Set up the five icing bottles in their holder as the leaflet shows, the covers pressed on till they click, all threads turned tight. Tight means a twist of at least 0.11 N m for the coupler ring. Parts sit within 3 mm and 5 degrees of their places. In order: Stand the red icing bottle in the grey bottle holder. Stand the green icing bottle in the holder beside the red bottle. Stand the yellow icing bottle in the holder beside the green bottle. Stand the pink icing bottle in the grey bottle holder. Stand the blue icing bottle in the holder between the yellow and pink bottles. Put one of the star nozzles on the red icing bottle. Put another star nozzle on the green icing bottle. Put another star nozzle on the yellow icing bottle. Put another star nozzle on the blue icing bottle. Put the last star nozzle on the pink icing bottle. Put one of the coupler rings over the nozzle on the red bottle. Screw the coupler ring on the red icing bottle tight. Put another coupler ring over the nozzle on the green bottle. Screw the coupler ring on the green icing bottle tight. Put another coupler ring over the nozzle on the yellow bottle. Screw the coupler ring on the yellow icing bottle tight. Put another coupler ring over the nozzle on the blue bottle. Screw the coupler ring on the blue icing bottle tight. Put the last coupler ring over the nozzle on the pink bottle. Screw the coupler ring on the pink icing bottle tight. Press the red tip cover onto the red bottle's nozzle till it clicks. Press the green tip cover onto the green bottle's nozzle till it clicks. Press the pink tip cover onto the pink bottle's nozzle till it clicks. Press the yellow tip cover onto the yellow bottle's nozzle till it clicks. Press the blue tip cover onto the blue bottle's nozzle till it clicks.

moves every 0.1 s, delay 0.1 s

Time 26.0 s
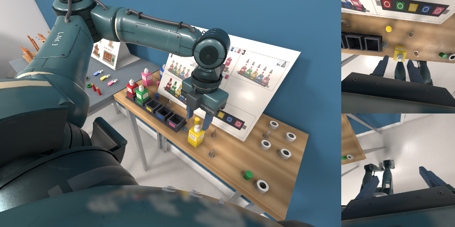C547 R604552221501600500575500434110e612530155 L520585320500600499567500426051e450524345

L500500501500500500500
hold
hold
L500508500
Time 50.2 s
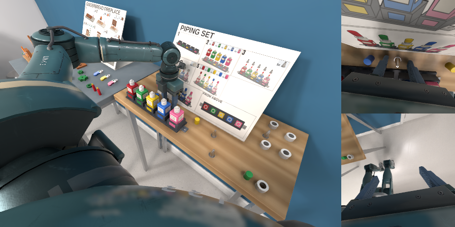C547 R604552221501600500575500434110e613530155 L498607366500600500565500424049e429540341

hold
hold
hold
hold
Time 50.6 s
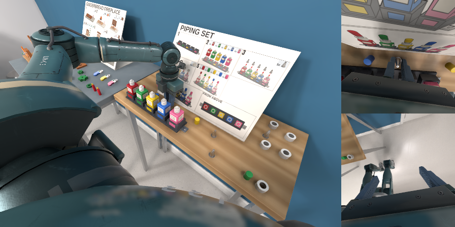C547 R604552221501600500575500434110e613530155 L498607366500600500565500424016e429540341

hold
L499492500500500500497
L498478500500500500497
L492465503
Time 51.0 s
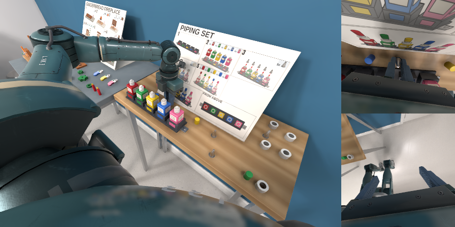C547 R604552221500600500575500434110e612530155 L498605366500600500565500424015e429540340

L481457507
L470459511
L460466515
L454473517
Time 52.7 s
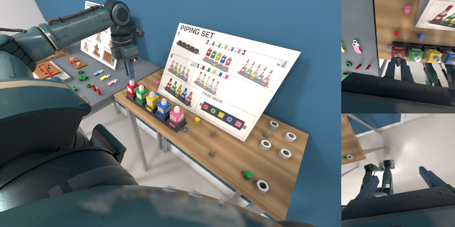C547 R604552221501600500575500434110e613530155 L458582380500600500565500424015e407539326

L500507501
L500506500
L500506500
L500506500
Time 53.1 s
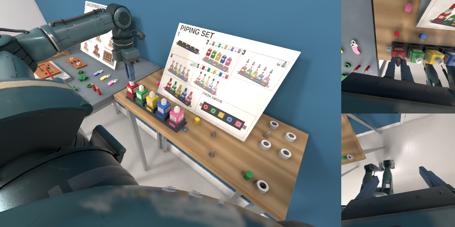C547 R604552221501600500575500434110e612530155 L458585380500600499565500424015e408539327

L500504500
hold
hold
L500502500500500500516
hold
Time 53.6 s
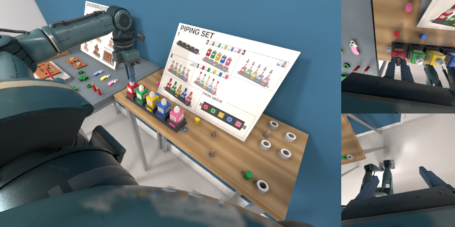C547 R604552221501600500575500434110e612530155 L458586380500600499565500424015e408539327

hold
hold
L500493500500500499500
L501481503
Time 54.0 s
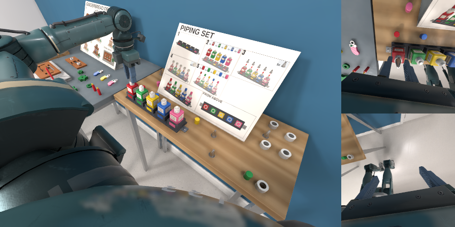C547 R604552221500600500575500434110e613530155 L458586380500600499565500424031e408539327

L506477510502499498500
L513483521503497497500
L519496533504496496500e521493516
L525507542505496495500e526493518
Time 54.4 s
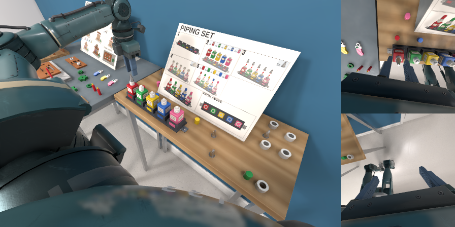C547 R604552221501600500575500434110e613530155 L461579384503600501567499426031e410538329

L527513546506496494500e530493520
L528514547506496494500
L528515547506496494500
L528517547506496495500
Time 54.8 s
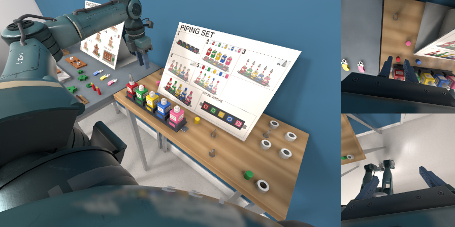C547 R604551221500600500575500434110e613530155 L472582403510599509571499430031e423535337

L527519546506495495500
L526523545507495495500
L521526537506496495500
L514526525505497496500
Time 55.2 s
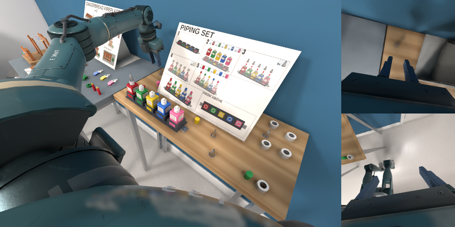C547 R604551221501600500575500434110e613530155 L483590422517597517576499434031e441537345

L506520513
L502510506
hold
L500501500
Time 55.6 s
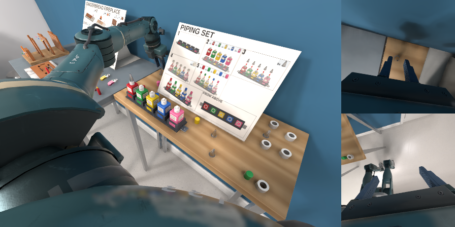C547 R604551221501600500575500434110e613530155 L487597429519596522577499436031e451541347

hold
hold
L500510501
L500520501501500500500
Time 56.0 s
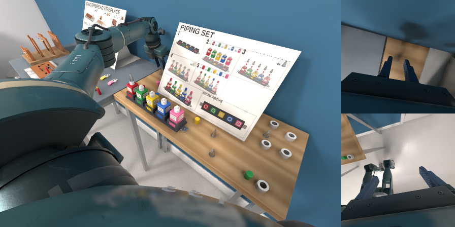C547 R604551221500600500575500434110e613530155 L487598429519596522577499436031e450542347

L500523500
L500518500
L500509500
L501503500
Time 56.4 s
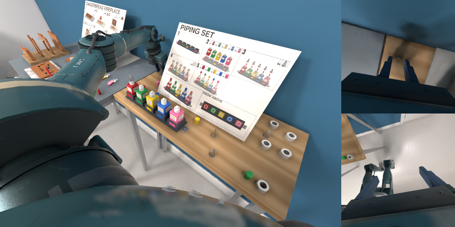C547 R604551221501600500575500434110e613530155 L486606429519595523577500437031e451545346

hold
hold
L499500500500500500481
hold
L500500500
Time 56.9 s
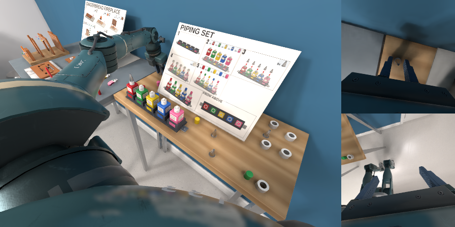C547 R604551221500600500575500434110e613530155 L487607429519595523577500436026e451546346

hold
L501497500
L500485499e495489499
L499470496
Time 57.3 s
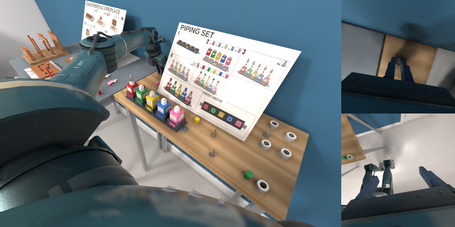C547 R604551221501600500575500434110e613530155 L487606429519595523577500436015e451546346

L496459486
L493457474
L489465462
L486475452
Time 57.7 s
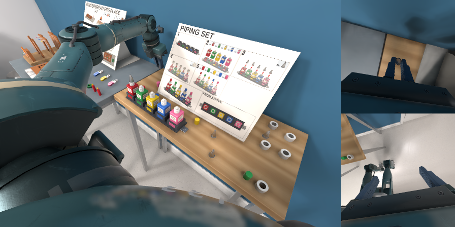C547 R604552221500600500575500434110e612531155 L485592424519595523577500436015e440539344

L484485446
L484489445
L484491445
L484491445
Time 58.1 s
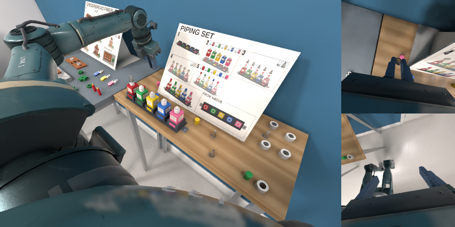C547 R604552221500600500575500434110e612530155 L479585402519595524577500436015e418538335

L484492445
L485495446e470508470
L487500454e476509473
L491504466e484508479
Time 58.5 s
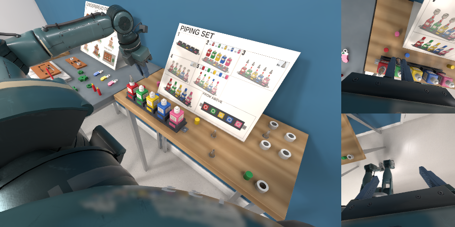C547 R604552221500600500575500434110e613530155 L473581379519595524577500437015e403540322

L495504481e491504488
L498502494499499500500e498502495
L500500500
L500500501500500500500
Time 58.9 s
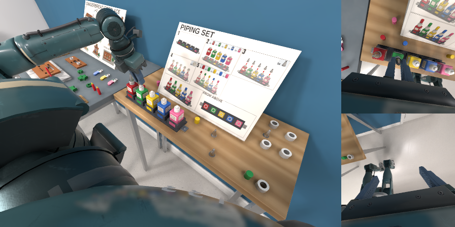C547 R604551221501600500575500434110e613530155 L470582370519595523577499437015e398541316

hold
L500500500
hold
L500504500
L500508500
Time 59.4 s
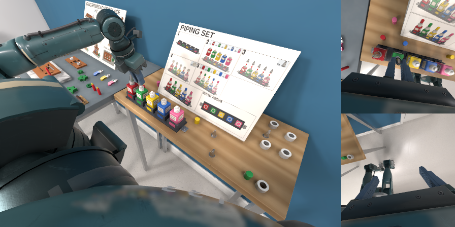C547 R604551221500600500575500434110e613530155 L470582370519595523577499437015e398542316

L500510500
L500509500
hold
L500502499
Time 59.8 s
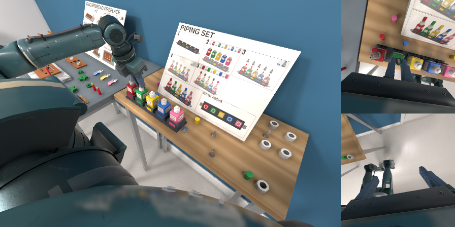C547 R604551221500600500575500434110e613530155 L470586370519595523578499437015e398542316

hold
hold
L500500500500500500516
hold
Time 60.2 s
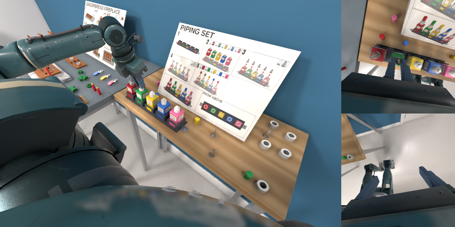C547 R604551221501600500575500434110e613530155 L470586370519595523578499437015e398542316

hold
hold
L500498500
L501486500
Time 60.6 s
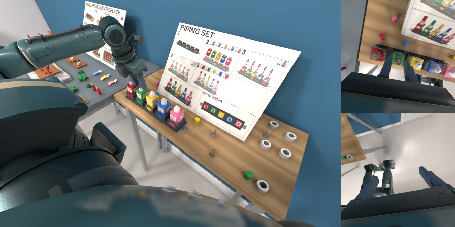C547 R604551221500600500575500434110e613530155 L470586370519595523578499437031e398542316

L503473499499500500500
L511467494498500501500
L521470487497500503500
L532483480496500503500
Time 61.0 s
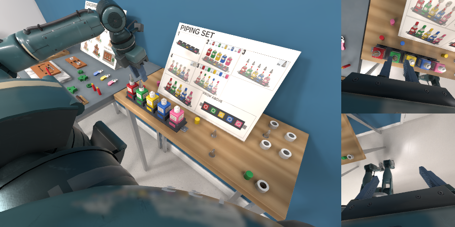C547 R604551221501600500575500434110e613530155 L473575368518596521577499437031e400541318

L540496474496500503500
L543506471496500503500
L544509471496500503500
L544510472496500503500e535488525
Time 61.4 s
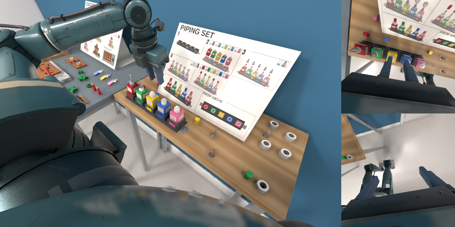C547 R604551221501600500575500434110e613530155 L489574357514598516578499437031e410537329

L544510472496500503500
L543510472496500503500
L543511471496500503500
L544510471496500502500
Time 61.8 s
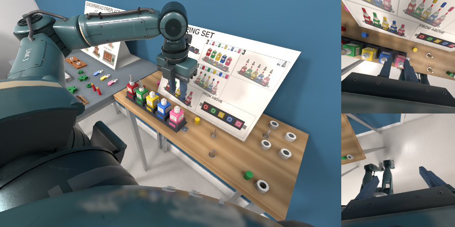C547 R604551221501600500575500434110e613530155 L508578346508599510578500437031e426533339

L544510471496500502500e550492514
L542513472496500503500e551495511
L541517473496501503500e550500508
L537525475496501502500
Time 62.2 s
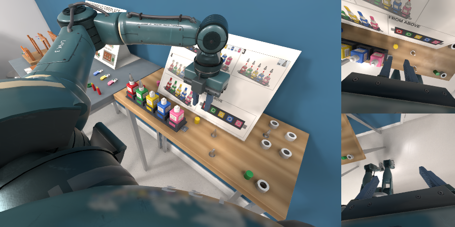C547 R604551221501600500575500434110e613530155 L526583334504600505578500437031e448530346

L531532479496500502500
L521533486497500502500
L511529493
L503517498
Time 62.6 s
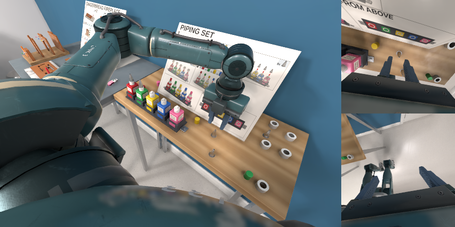C547 R604551221501600500575500434110e612530155 L537595326500600500578500437031e465534347

hold
L500500500500500500500
hold
L500501500
L500509500
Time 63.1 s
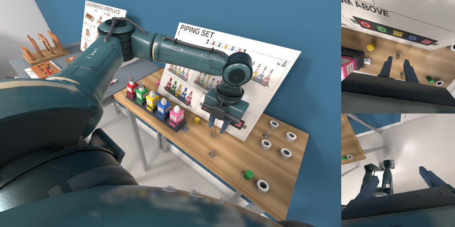C547 R604551221500600500575500434110e613530155 L538598326500600500578500437031e466536347

L500519500
L500521500
L500517501
L500509501
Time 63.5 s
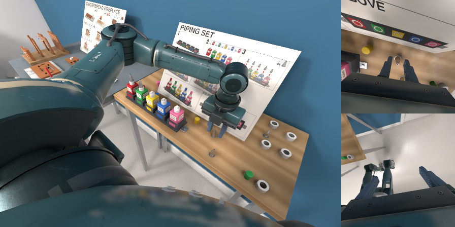C547 R604551221500600500575500434110e613530155 L538605326500600500578500437031e467539347

L500503500
hold
hold
L500500500500500501481
hold
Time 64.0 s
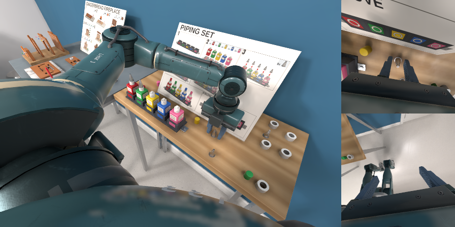C547 R604551221500600500575500434110e613530155 L538607326500600500578500437031e467541347

hold
hold
hold
hold
L500492500500500500497e498494501
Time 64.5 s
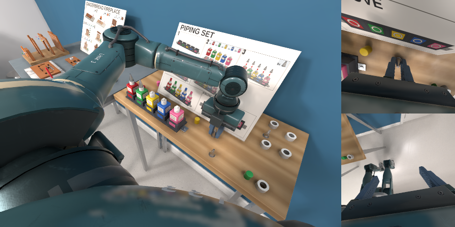C547 R604551221501600500575500434110e613530155 L538607326499600500578501437015e467541347

L499478500e497486500
L494464503
L487457508
L478457514
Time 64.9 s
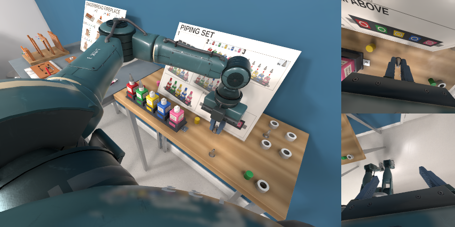C547 R604551221500600500575500434110e612530155 L537598327499600500577500437015e466536347

L468464520
L461475524
L456484527e452496493
L454489528
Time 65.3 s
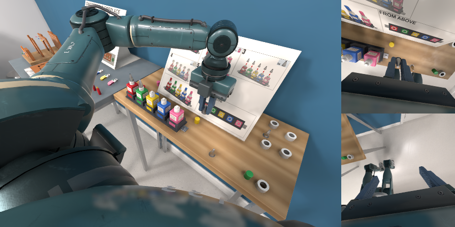C547 R604551221500600500575500434110e613530155 L524583334500600500577500437015e451531346

L454491528
L454492529
L453493529
L453495529
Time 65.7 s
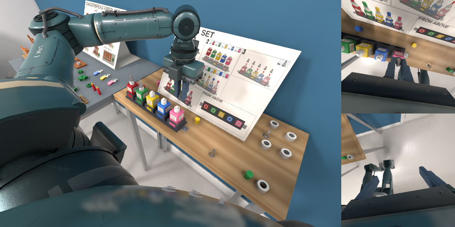C547 R604551221500600500575500434110e613530155 L505579346500600499577500437015e431532341

L453498528
L460503524
L470510518
L483512511
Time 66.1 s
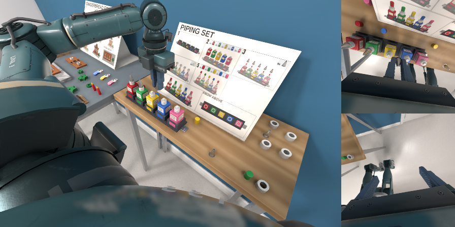C547 R604551221500600500575500434110e613530155 L486578357500600499577499437015e416536334

L493507504
hold
L500500500
hold
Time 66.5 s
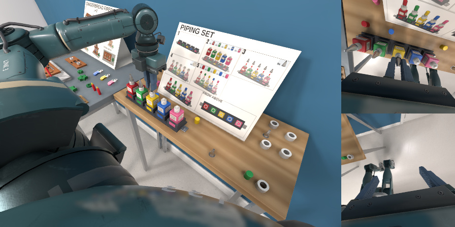C547 R604551221500600500575500434110e613530155 L482581360500600500577500437015e413537331

L500502500
L501504500
L501506500
L501506500
L500506500
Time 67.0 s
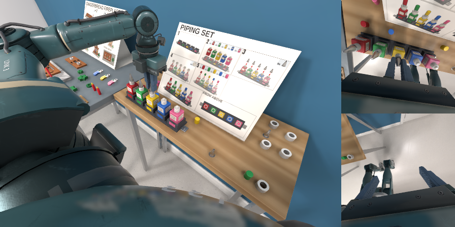C547 R604551221501600500575500434110e613530155 L482583360500600500577500437015e413537332

L499506499
L500505499
L500503500
hold
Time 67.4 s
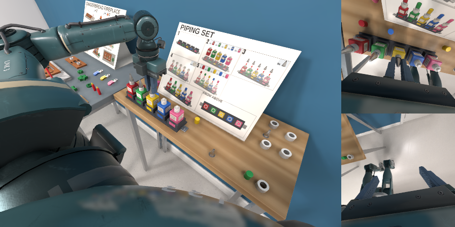C547 R604551221501600500575500434110e613530155 L482585359500600500577500437015e413538331

hold
L500501500500500499516
hold
hold
hold
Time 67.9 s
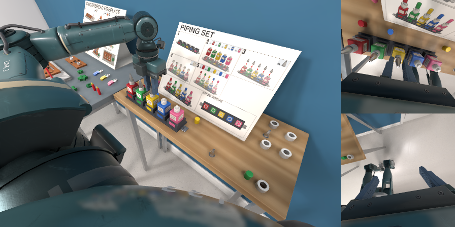C547 R604551221501600500575500434110e613530155 L482586359501600500577499437029e413538331

L501492500
L501478500
L507468494
L515467485e511489507
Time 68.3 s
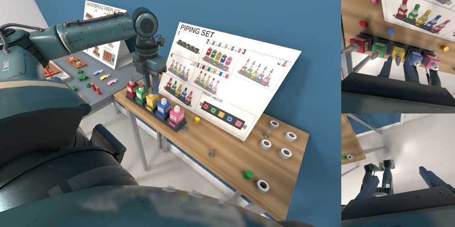C547 R604551221500600500575500434110e613530155 L482582359501600500577499437031e413537331

L524477475e516488510
L532493467e519490512
L536505462
L538510461
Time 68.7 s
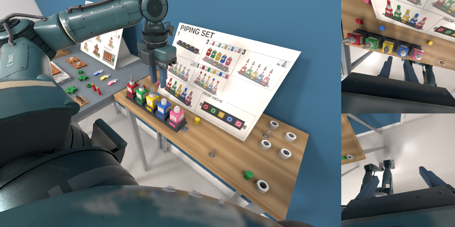C547 R604551221501600500575500434110e613530155 L491573350500600500577500437031e419533335

L537511461
L537511461
L537511461e539494514
L537511461e544492512
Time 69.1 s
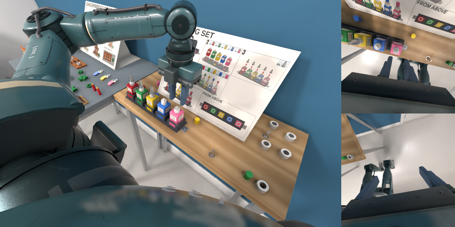C547 R604551221501600500575500434110e613530155 L507577334500600500577500437031e433531342

L537513461e548494510
L536516462e551498507
L534523464e549505505
L530531468e545509502
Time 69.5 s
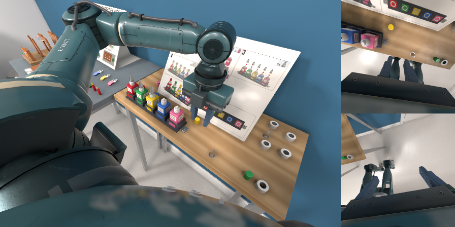C547 R604551221501600500575500434110e613530155 L522583318500600500577500437031e453529346

L523534476
L513533487
L506524495
L501512499
